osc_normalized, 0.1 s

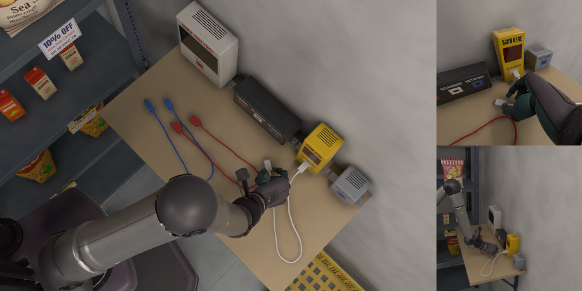R 574 -39 35, 32 58 -75, 88 -47 2, 6, tips 16 32 123, 16 62 124, 7 44 73, -10 40 65, -22 39 59. Camera 269 -247 1275, 18 27 -95, 83 -56 0

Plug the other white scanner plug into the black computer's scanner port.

[0.005, 0.013, -0.030, 0.000, 0.000, 0.000, 0.73, -0.005, -0.051, 0.015, -0.008, 0.048, 0.016, -0.006, 0.000, 0.012, 0.000, 0.000, 0.006, -0.001, 0.002, 0.007]
